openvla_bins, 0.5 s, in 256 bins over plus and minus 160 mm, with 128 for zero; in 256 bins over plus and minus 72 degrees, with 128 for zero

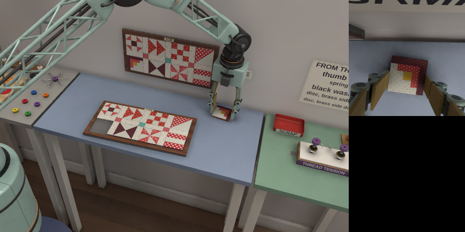R 205 -23 1448, -4 74 67, 91 30 -28, 75. Base. Camera 972, 3 -74 -67

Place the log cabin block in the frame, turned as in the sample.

98 113 106 129 118 119 102 128 128 128
